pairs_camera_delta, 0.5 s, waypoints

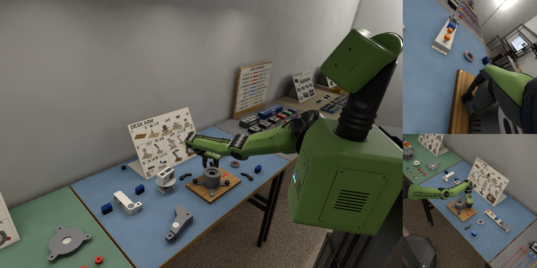R 49 200 1324, 1 96 29, 92 -13 38, 10, tips 10 29 124, 17 63 125, 7 44 70, -10 42 62. Base. Camera 826, 6 -88 -46

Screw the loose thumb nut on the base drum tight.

position x=+0 y=+0 z=-1 rotation rx=+0.0 ry=+0.2 rz=+0.1 grip=+7 thumb thumb_x=+5 thumb_y=-5 thumb_z=+0 index index_x=-2 index_y=+6 index_z=+0 middle middle_x=+0 middle_y=+0 middle_z=-1 ring ring_x=+0 ring_y=+0 ring_z=+0 | base forward=+0 left=+0 turn_left=+0.0
